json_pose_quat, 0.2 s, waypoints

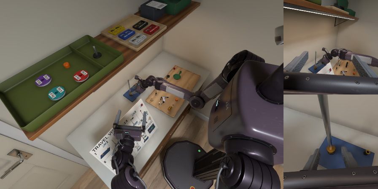R 673 -232 87, 69 15 -71, 22 -98 1, 52. L 480 112 420, 28 -96 -8, -96 -28 3, 110. Base. Camera 297 355 988, 26 -52 -81, -92 -39 -5
{"right": {"position": [0.673, -0.232, 0.087], "rotation": [0.038, -0.918, -0.102, -0.381], "gripper": 0.052}, "left": {"position": [0.480, 0.112, 0.420], "rotation": [0.415, 0.594, -0.432, 0.538], "gripper": 0.110}, "base": [0.000, 0.000, 0.000]}

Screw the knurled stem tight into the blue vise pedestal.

{"right": {"position": [0.679, -0.231, 0.080]}, "left": {"rotation": [0.414, 0.594, -0.432, 0.538]}}
